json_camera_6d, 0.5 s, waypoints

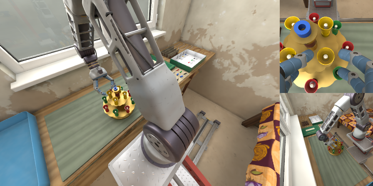R -204 -15 586, 36 87 35, -73 49 -47, 41, tips 19 -28 147, 18 28 147, -18 28 146, -18 -60 147. Base. Head -43 49. Camera 617, 0 -65 -76
{"arm": {"position": [-0.204, -0.015, 0.586], "rotation": [0.582, 0.083, -0.809, -0.730, 0.492, -0.474], "gripper": 0.041, "thumb": [0.019, -0.028, 0.147], "index": [0.018, 0.028, 0.147], "middle": [-0.018, 0.028, 0.146], "ring": [-0.018, -0.060, 0.147]}, "base": [0.000, 0.000, 0.000], "head": [-0.750, 0.858]}

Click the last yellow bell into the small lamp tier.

{"arm": {"position": [-0.204, -0.018, 0.578], "rotation": [0.749, 0.338, -0.570, -0.646, 0.565, -0.514], "gripper": 0.023, "thumb": [0.019, -0.019, 0.147], "index": [0.018, 0.019, 0.147], "middle": [-0.018, 0.019, 0.146], "ring": [-0.018, -0.052, 0.146]}, "base": [0.000, -0.001, 0.001], "head": [-0.750, 0.858]}
